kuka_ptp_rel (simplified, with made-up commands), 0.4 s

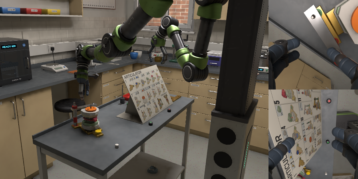R joints 32 4 134 22 -102 157, 426 -392 332, 0 0 -100, -100 -3 0, 61, tips 0 -40 146, 12 39 147, -12 38 147. L joints -22 47 37 -20 -109 -40, 656 12 169, 8 -12 -99, -50 86 -14, 44, tips 0 31 146, 12 -30 147, -12 -30 147. Torso joints 837. Base. Camera -249 917 590, 52 -81 -29, -84 -54 2

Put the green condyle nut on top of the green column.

R: PTP_REL {A1 0.01, A2 0.02, A3 -0.07, A4 0.00, A5 0.02, A6 -0.01}
R: GRIP(61.9)
L: PTP_REL {A1 0.05, A2 0.70, A3 -1.97, A4 2.61, A5 0.38, A6 5.35}
